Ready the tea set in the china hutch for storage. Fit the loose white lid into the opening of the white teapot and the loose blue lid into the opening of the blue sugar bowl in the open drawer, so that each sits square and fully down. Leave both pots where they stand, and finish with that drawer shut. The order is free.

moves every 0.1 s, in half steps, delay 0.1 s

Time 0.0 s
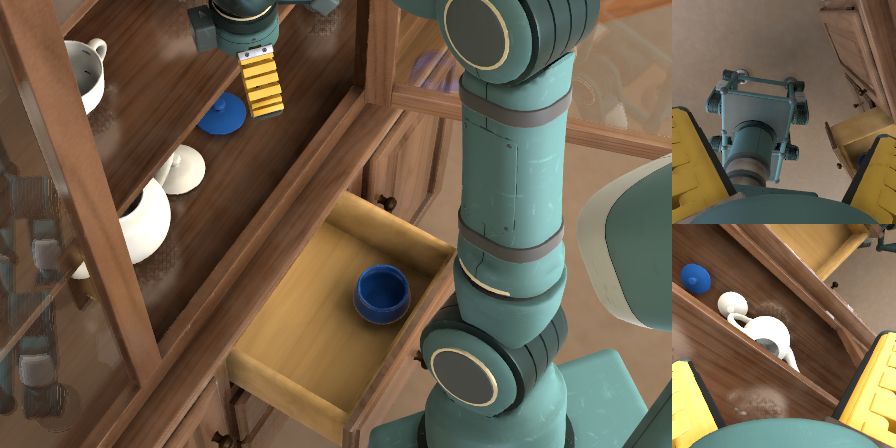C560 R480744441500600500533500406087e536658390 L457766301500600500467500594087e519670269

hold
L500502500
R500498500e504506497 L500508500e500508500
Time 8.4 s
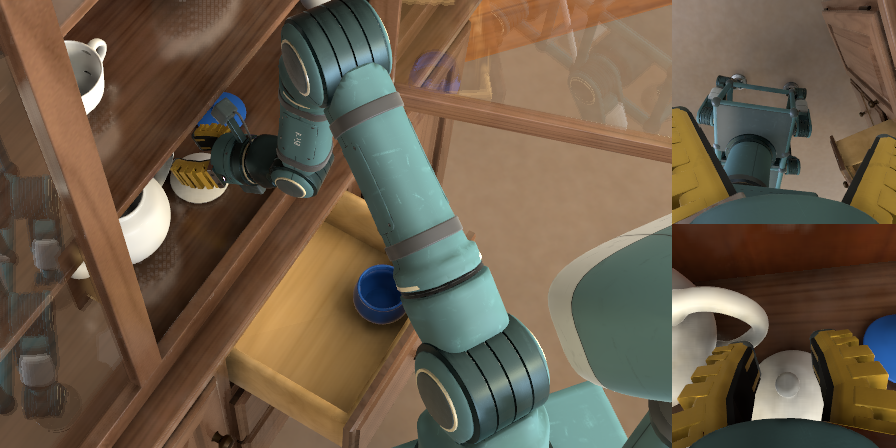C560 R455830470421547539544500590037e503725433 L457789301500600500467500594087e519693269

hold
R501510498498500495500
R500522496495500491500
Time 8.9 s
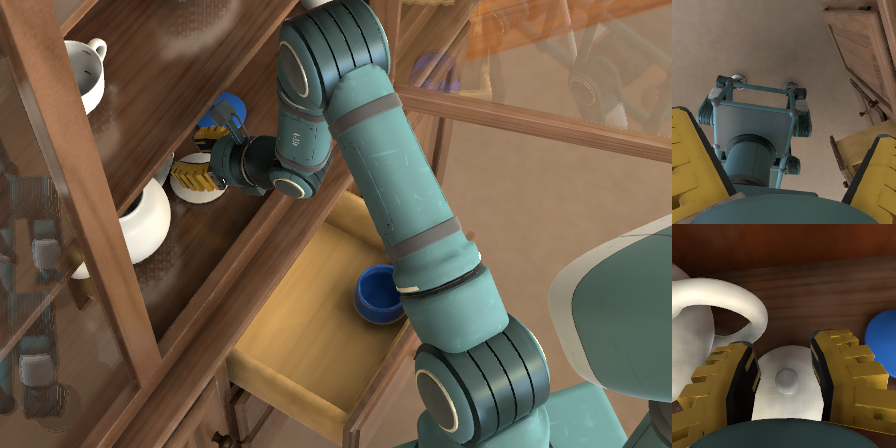C560 R455832470422550538544500590037e503726433 L457789301500600500467500594087e519693269

R503514499
hold
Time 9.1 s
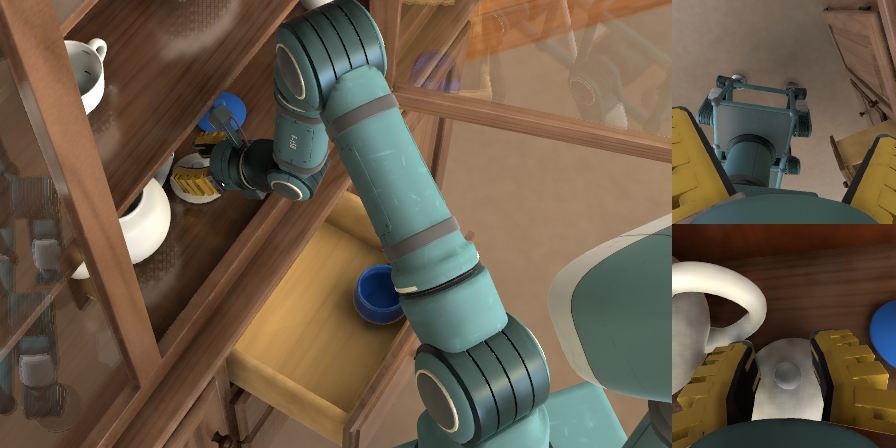C560 R455834469424553538544500590037e502727433 L457789301500600500467500594087e519693269

hold
R500500500500500500462
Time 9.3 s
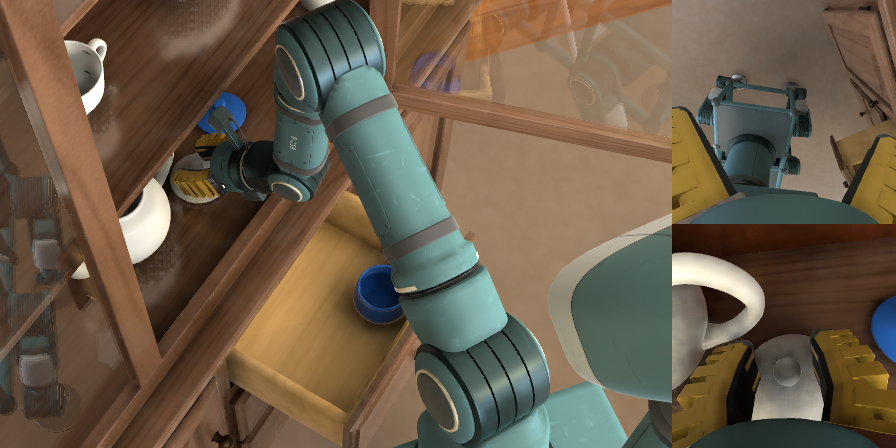C560 R455835469424553537544500590037e502727433 L457789301500600500467500594087e519693269

hold
R500500500
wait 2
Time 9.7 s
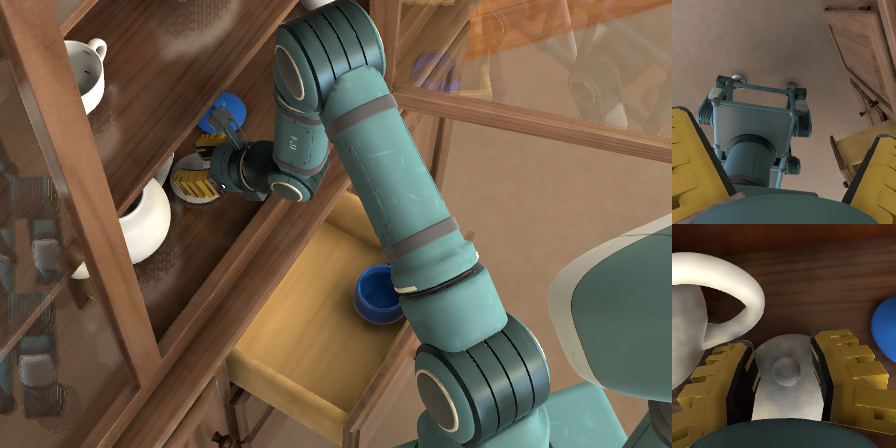C560 R455835469424553537544500590037e502727433 L457789301500600500467500594087e519693269

hold
hold
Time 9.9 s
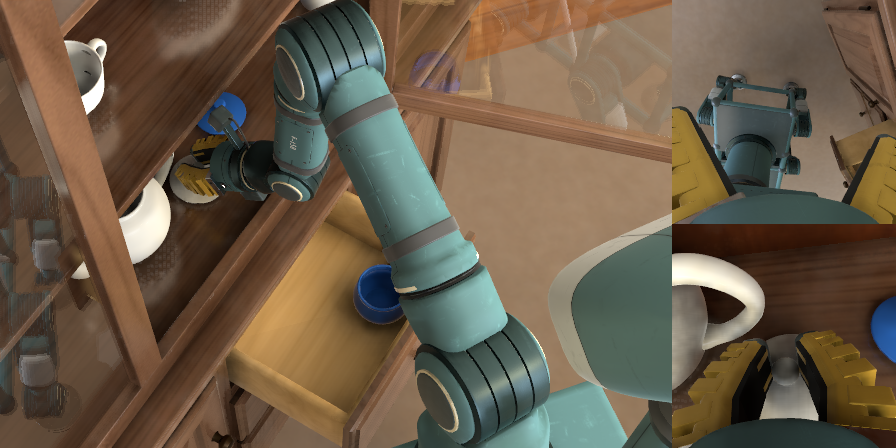C560 R455835469424553537544500590017e502727433 L457789301500600500467500594087e519693269

hold
hold
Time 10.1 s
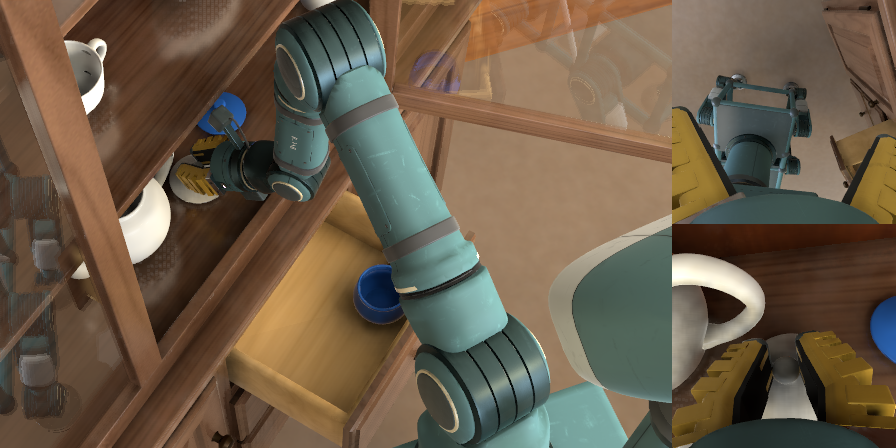C560 R455835469424553538544500590016e502727433 L457789301500600500467500594087e519693269

R512482499
R521460497
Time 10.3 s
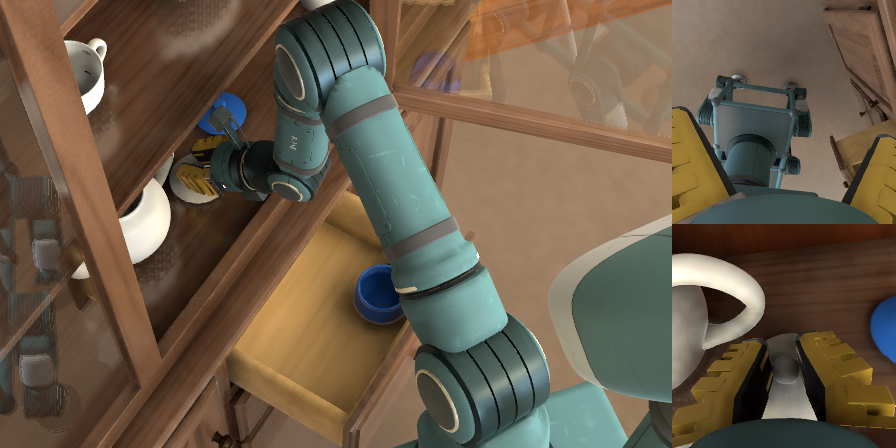C560 R455835469424553538544500590016e502727433 L457789301500600500467500594087e519693269

R530440492
R528430482500496500500
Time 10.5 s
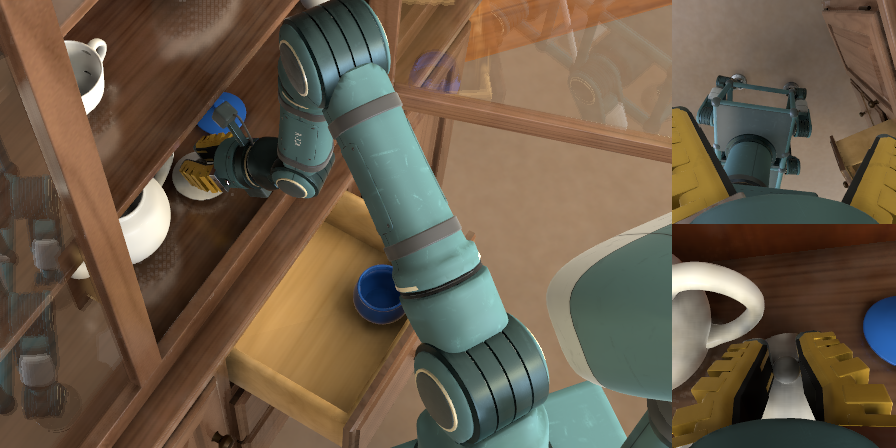C560 R457831469424553538544500590015e504723432 L457789301500600500467500594087e519693269

R511424468500492500500
R493420453500490500500
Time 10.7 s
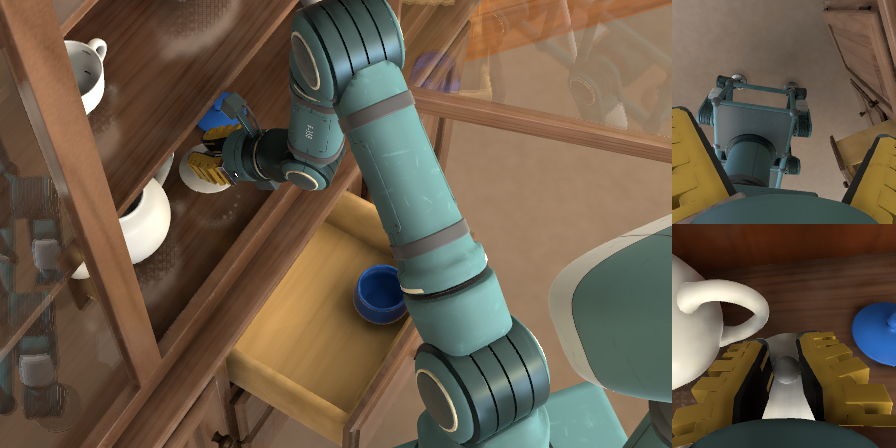C560 R460824467424553537544500590015e507717429 L457789301500600500467500594087e519693269

R483424437500490500500
R478436428500490500500
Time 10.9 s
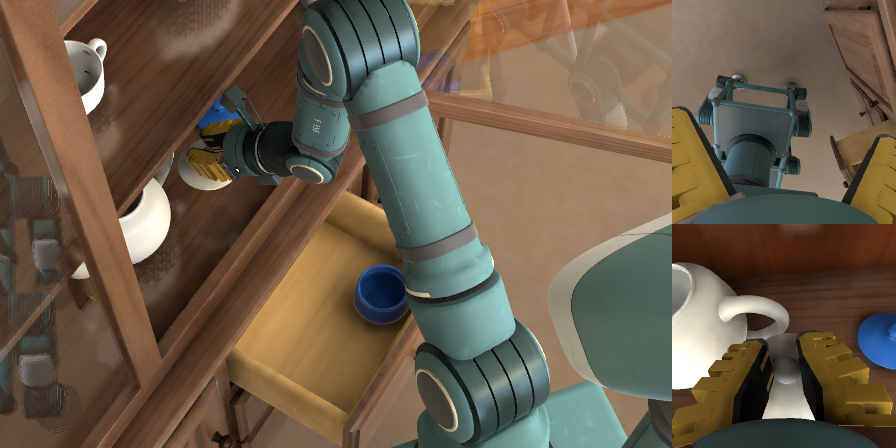C560 R460815463422553534540500591015e510709423 L457789301500600500467500594087e519693269

R475452417500490500500
R475470413500490500500
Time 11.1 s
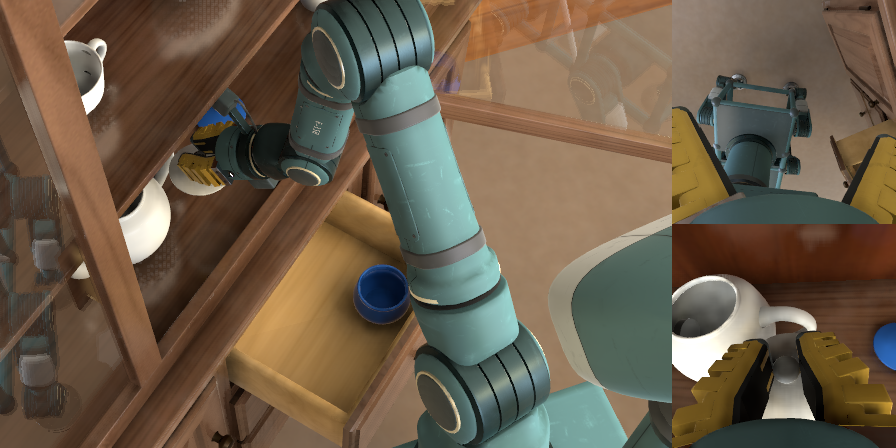C560 R457807453421553531536500593015e513700415 L457789301500600500467500594087e519693269

R478482424500492500500
R482490443500494500500
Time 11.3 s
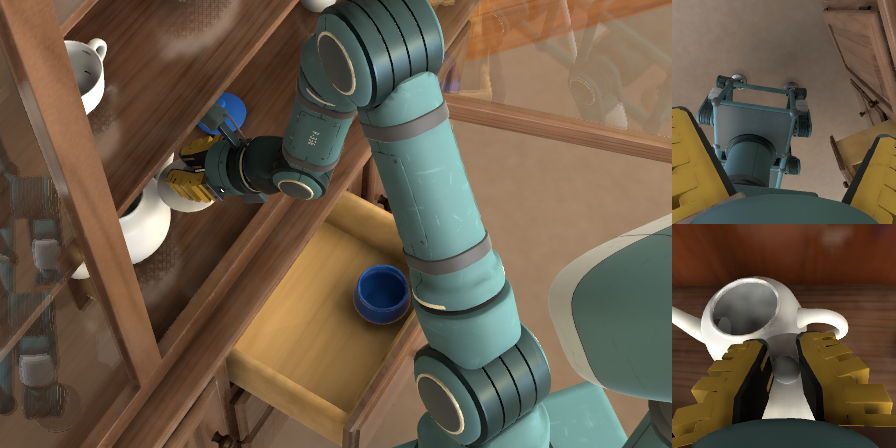C560 R455805446420553529534500594015e513698413 L457789301500600500467500594087e519693269

R490496469
hold
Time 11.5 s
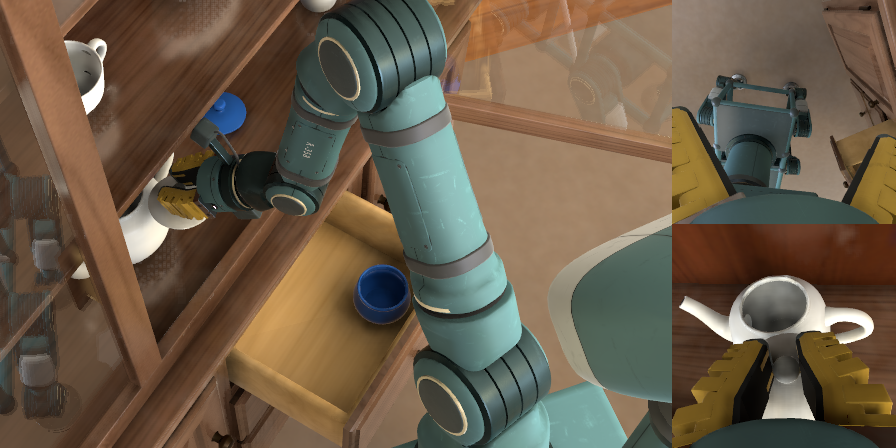C560 R453803439420553527532499595015e513697411 L457789301500600500467500594087e519693269

R500500500
hold
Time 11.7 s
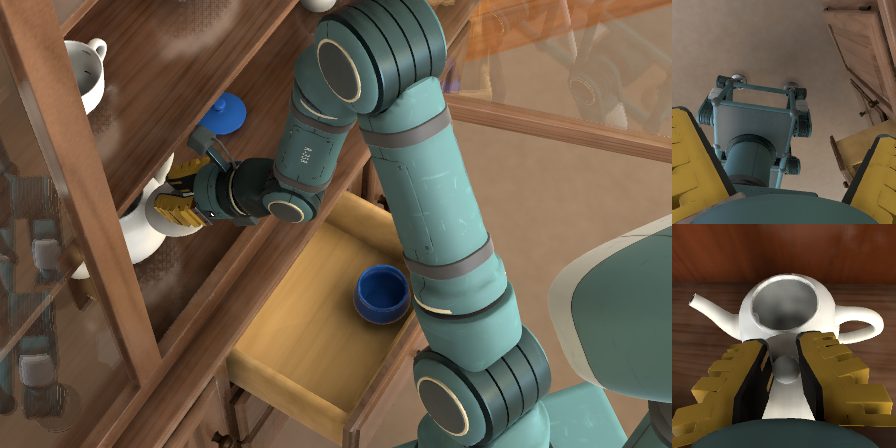C560 R453803438420553527531500595015e513697411 L457789301500600500467500594087e519693269

R497500501
R479500508
R457500515
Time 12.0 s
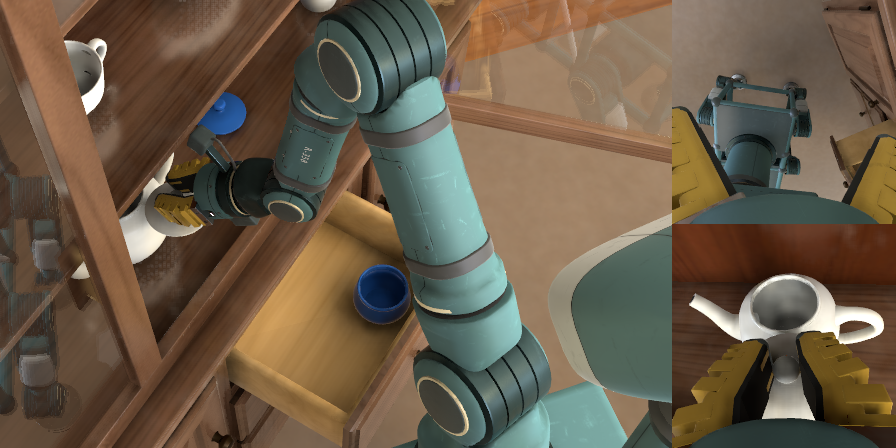C560 R453803438420553527531499595015e513697411 L457789301500600500467500594087e519693269

R442502519e485516513
R435502520
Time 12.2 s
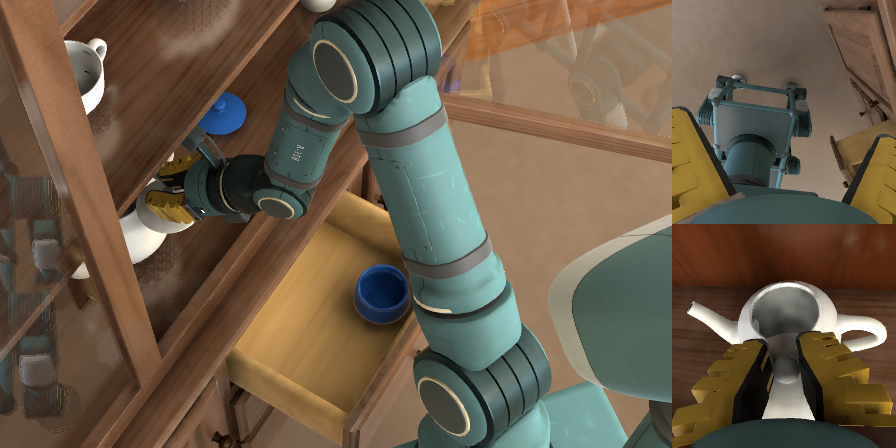C560 R447803440420553527531500595015e510699412 L457789301500600500467500594087e519693269

R434500522
R435500520
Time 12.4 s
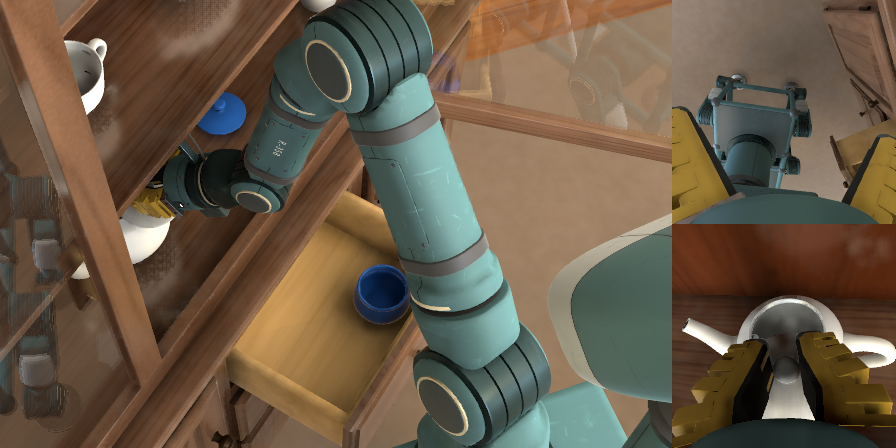C560 R440804442420553527531500595015e508701413 L457789301500600500467500594087e519693269

R450502516
R465504513
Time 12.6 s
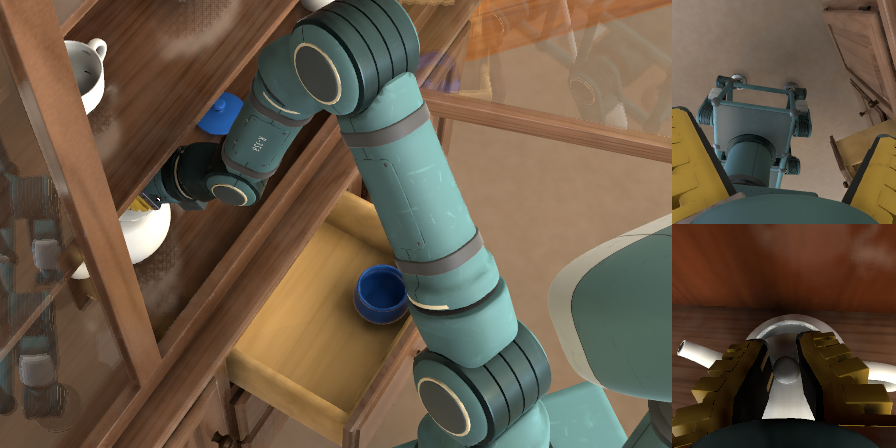C560 R433804444420553527531500595015e505703414 L457789301500600500467500594087e519693269

R484510506
R495514502
